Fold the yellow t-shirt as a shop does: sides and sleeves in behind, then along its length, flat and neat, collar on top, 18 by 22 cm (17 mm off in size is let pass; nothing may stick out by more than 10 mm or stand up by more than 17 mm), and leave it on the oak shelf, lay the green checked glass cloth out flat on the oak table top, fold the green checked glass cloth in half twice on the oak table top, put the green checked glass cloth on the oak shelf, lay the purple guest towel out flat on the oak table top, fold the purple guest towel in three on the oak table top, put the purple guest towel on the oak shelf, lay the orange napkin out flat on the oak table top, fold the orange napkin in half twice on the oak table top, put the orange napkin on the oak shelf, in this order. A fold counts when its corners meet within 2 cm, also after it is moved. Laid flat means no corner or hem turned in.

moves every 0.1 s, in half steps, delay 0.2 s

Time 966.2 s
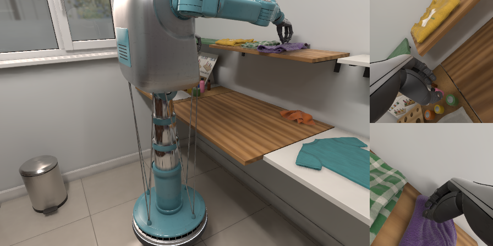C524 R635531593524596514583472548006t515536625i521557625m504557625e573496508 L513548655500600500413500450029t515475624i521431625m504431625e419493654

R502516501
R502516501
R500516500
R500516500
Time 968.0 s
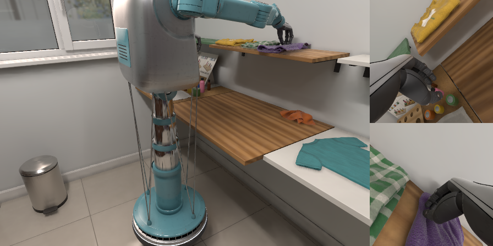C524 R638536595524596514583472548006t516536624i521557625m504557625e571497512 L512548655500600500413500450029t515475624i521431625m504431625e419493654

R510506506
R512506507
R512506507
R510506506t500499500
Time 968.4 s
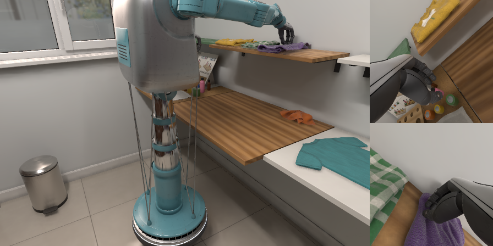C524 R639535596524596514583472548006t516536624i521557625m504557625e570496515 L512548655500600500413500450029t515475624i521431625m504431625e419493654

R507506504
hold
Rt500500501
hold
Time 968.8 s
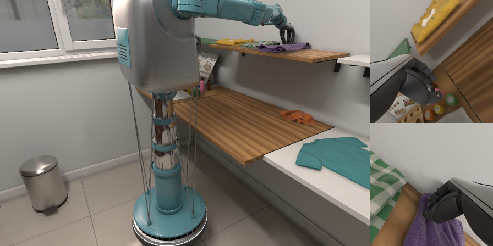C524 R641535597524596514583472548006t516536624i521557625m504557625e568495519 L512548655500600500413500450029t515475624i521431625m504431625e419493654

hold
hold
R502500501t499497500i500503500m500502500
R501492498501500498500t499490499i500508500m500509500
R498476496502500497500t499485499i500511500m500512500
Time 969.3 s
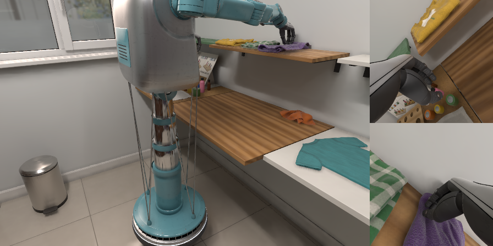C524 R641535597524596514583472548006t515536625i521557625m504557625e568495519 L512548655500600500413500450029t515475624i521431625m504431625e419493654

R494460490503500495500t500485499m500509500
R491452476503500495500t500492500e529488445
R485458462504500493500t501500500e535494430
R483466449504500493500t500503500e532500417
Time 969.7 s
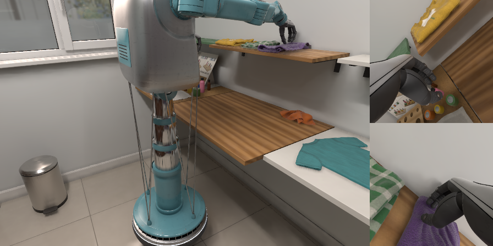C524 R641530597526595515583470547029t515524624i521567625m504568625e570495515 L513548655500600500413500450029t515475624i521431625m504431625e419493654

R482470443504500493500e525502415
R479474440504500493500t500502500e520504417
R477478439504500493500e514504418
R476484438504500493500
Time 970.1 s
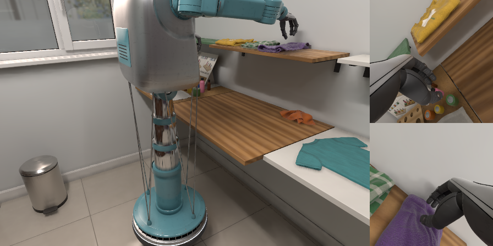C524 R638522587532593518581464546030t515524624i521569625m504569625e577494498 L513548655500600500413500450029t515475624i521431625m504431625e419493654

R474494437504500493500
R473500438503500495500
R471504437503500495500
R470506439503500495500
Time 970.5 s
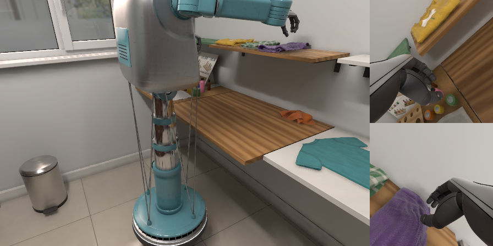C524 R633519573537591521579457545029t515525624i521569625m504569625e579496481 L513548655500600500413500450029t515475624i521431625m504431625e419493654

R469508438503500495500
R469508438503500495500
R469512441502500497500e484498431
R467518449502500497500
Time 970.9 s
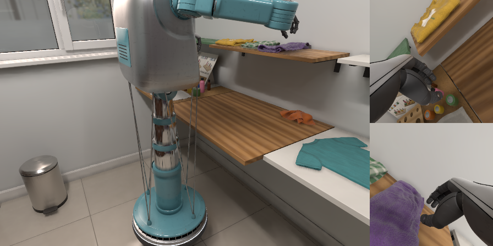C524 R626520560541588523577453544029t515525624i521569625m504569625e577499466 L513548655500600500413500450029t515475624i521431625m504431625e419493654

R463526456
R462532466
R466532476
R477524484
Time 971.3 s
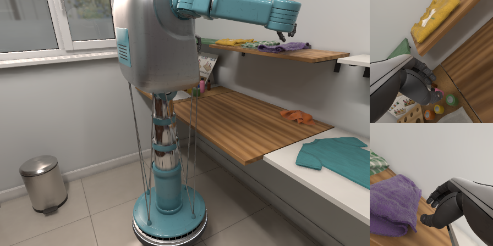C524 R619523549544586525575450543029t515525624i521569625m504569625e574500453 L513548655500600500413500450029t515475624i521431625m504431625e419493654

R487514490
R495506497
hold
hold
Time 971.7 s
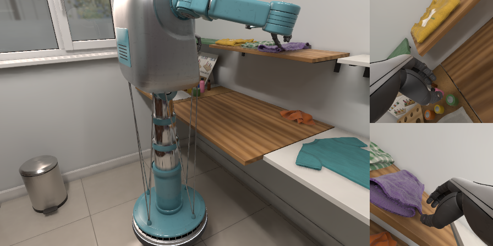C524 R614528545543587525575450543029t515525624i521569625m504569625e571502448 L513548655500600500413500450029t515475624i521431625m504431625e419493654

R498502503t500499500i500502500m500501500
R496504507501500498500
R493508512m500501500
R488508516501500498500
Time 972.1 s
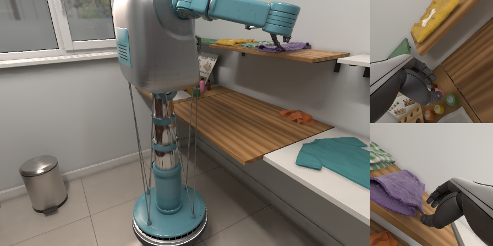C524 R613529545544587525575450543030t515524624i521569625m504569625e571502448 L513548655500600500413500450029t515475624i521431625m504431625e419493654

R487510518501500498500
R489510519502498497500
R492510518
R495510518501500498500
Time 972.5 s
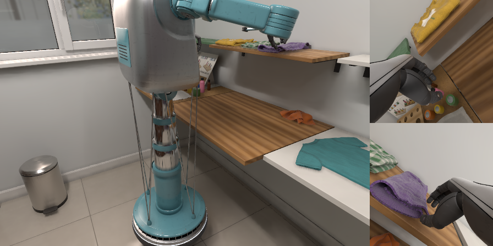C524 R611531549545586526574448542031t515524624i521570625m504570625e572504451 L513548655500600500413500450029t515475624i521431625m504431625e419493654

R502512517
R507510516
R508508514
R507504508
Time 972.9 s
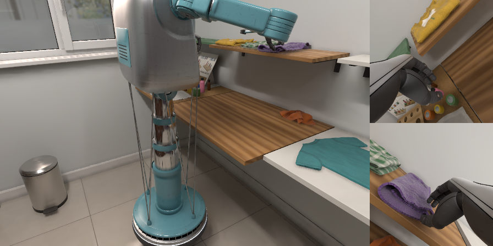C524 R611533552546585526574447542031t515524624i521570625m504570625e573506455 L513548655500600500413500450029t515475624i521431625m504431625e419493654

R502502504
hold
hold
R503502499
R507502500
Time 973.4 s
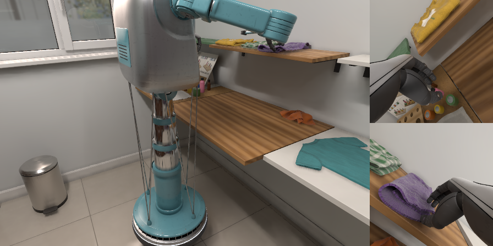C524 R612534554546585526574447542031t515524624i521570625m504570625e573507457 L513548655500600500413500450029t515475624i521431625m504431625e419493654

R509502501
R509502501
R510502503t500499501
R510502506
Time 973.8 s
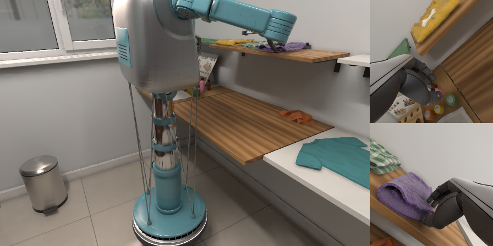C524 R613534554546585526574447542031t515524624i521570625m504570625e573507457 L513548655500600500413500450029t515475624i521431625m504431625e419493654

R509502508e505492507
R508502507e503494506
R509502505
R507502504t500498500
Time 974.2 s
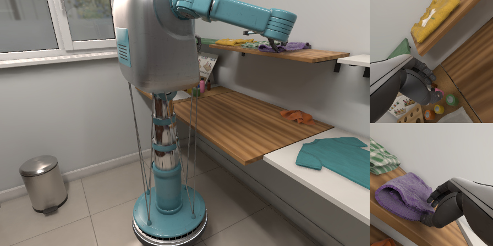C524 R615534555546585526574447542031t515524625i521570625m504570625e574507458 L512548655500600500413500450029t515475624i521431625m504431625e419493654

R505502503
hold
hold
Rt501498500
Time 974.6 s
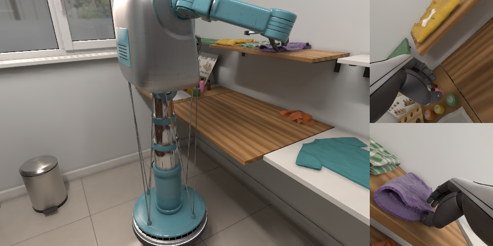C524 R616534556546585526574447542031t515524624i521570625m504570625e574507459 L512548655500600500413500450029t515475624i521431625m504431625e419493654

L501498498
R498502499 L504492493501500498500
R495500497 L509484484502500497500
R488500493 L516472472504500493500
R484500491 L522464462505502491500
R487498490 L526462455505504491500
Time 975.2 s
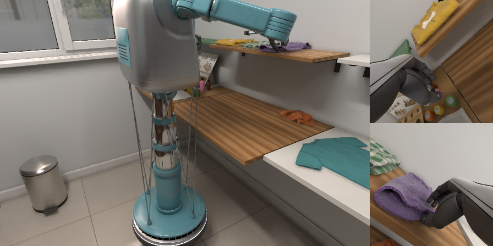C524 R615534556546585526574447542031t515524624i521570625m504570625e574507458 L513547654501600501413501450029t515475624i521431625m504431625e419493655

R489496491 L530464452506506490500
R491496492 L533468450504506489500
R492494493t499499500 L533470450503508490500
R492494493t499500500 L533470450505508491500
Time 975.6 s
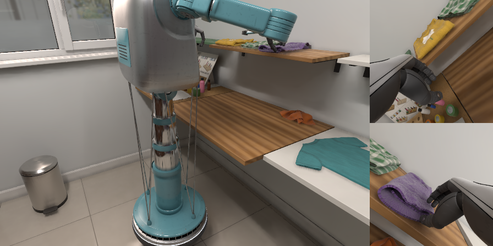C524 R613534554546585526574447542032t516523624i521570625m504570625e573507457 L519539645508600505413510452029t515475624i521431625m504431625e424496656

R492494493t499501500 L532470449506508490500
R492496493t500501500 L532470449504508489500
R493494492 L533470450503508490500
R494494490 L534472448505508491500
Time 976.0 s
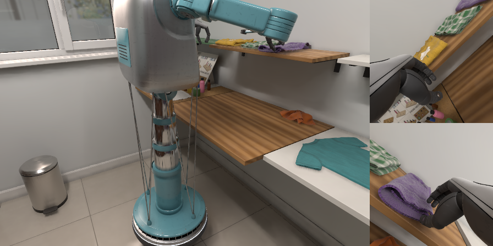C524 R611532552546585526574447542033t515522624i521570625m504570625e573506455 L526532634516598508411518458029t515475624i521431625m504431625e434502657

R495492485 L536476449505508491500
R498490476499496502500 L539482448503508490500e564514493
R501488466498494503500 L539486448502508492500
R502488460497494505500 L539488448502508492500
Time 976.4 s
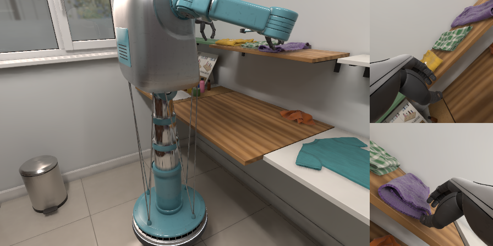C524 R609531550546585526574447542032t515523624i521570625m504570625e572505453 L534526623523597510410525464029t515475624i521431625m504431625e447507656

R503488458497494505500 L541490448502508492500
R504488461497494505500 L541490448501508494500
R504488461497494505500 L541490448501508494500
R504488461496494502500 L540490449502508492500
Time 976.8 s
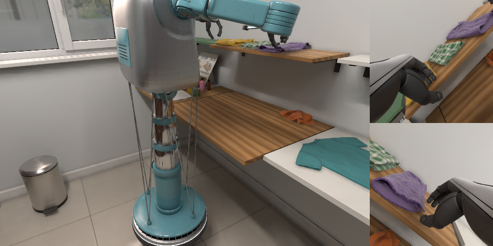C524 R610529542542587527573450547032t515523624i521570625m504570625e569501444 L543523612530595510410531470029t515475624i521431625m504431625e462510653

R502486460498494503500 L541490448502508492500
R502488460497494505500 L541490448502506492500
R505488459497494505500 L540488449502506492500e555498472
R505488459497494505500 L540490449502508492500
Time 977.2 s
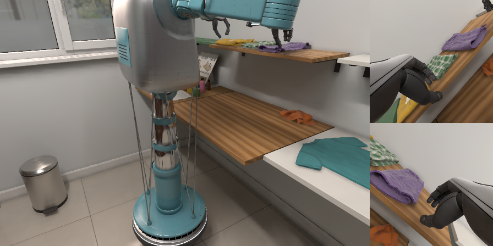C524 R610526533538588527572453551032t515523624i521570625m504570625e565496435 L552521601535593509410536475029t515475624i521431625m504431625e475512647

R505488459497494505500 L541492448501508494500
R508490454495494504500 L543494449501506494500
R513492445494494506500 L544498451501506494500
R515492442493492508500 L544502451501506494500
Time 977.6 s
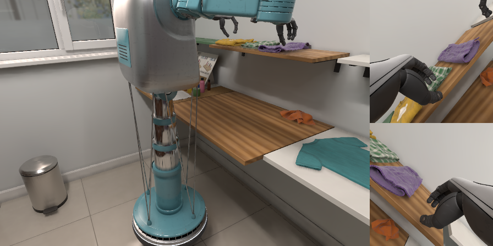C524 R611524525534591526572457555032t515523624i521570625m504570625e559492427 L561519590540591509411541480029t515475624i521431625m504431625e486512640

R518494441492492509500 L544504451501504494500e537498464
R518494441492492509500 L547502451501504494500
R518494441493492508500 L547502451501506494500
R518494441493492508500 L546504452500506493500
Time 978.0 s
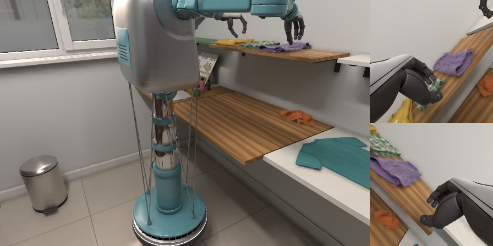C524 R614522512528593523571464561032t515523624i521570625m504570625e552488420 L571519579544589508412545484029t515475624i521431625m504431625e495513632

R516494444493494508500 L542504455500504493500
R511496456494494506500 L532504465
R507498472495496504500 L520502477501502498500
R503500486 L510500490501502498500
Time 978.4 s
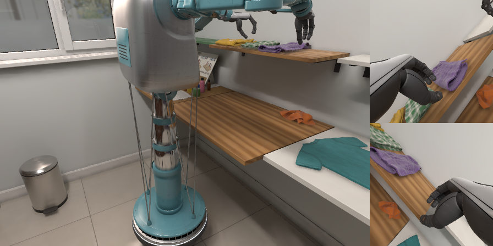C524 R617521500521596520569471566032t515523624i521570625m504570625e547485416 L581519569548587507414549487029t515475624i521431625m504431625e502513623

hold
hold
hold
hold
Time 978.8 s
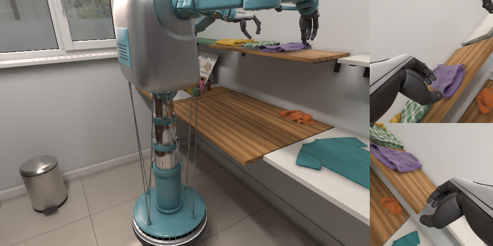C524 R618521496519596518568474568032t515523624i521570625m504570625e545484416 L584520566549587507414550488029t515475624i521431625m504431625e504513621

hold
hold
hold
L498500499
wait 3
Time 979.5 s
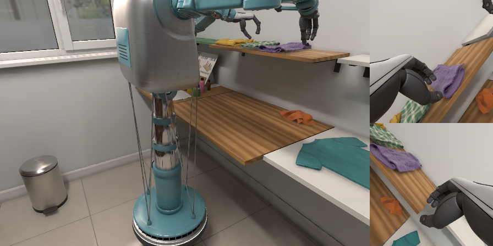C524 R618521496519596518569474568032t515523624i521570625m504570625e545484416 L583520566549587507414550488029t515475624i521431625m504431625e504513621

B500496500
B500483500
B500468500
B500458499
B500456499
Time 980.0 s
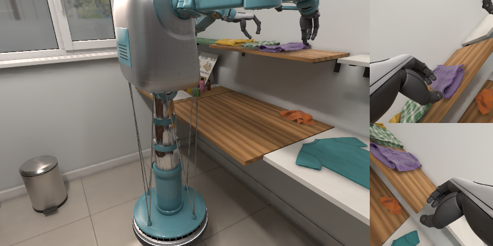C524 R619520494519597518568474568032t515523624i521570625m504570625e547484413 L584519564550587507414550488029t515475624i521431625m504431625e506513618

B500464500
B500479500
hold
hold
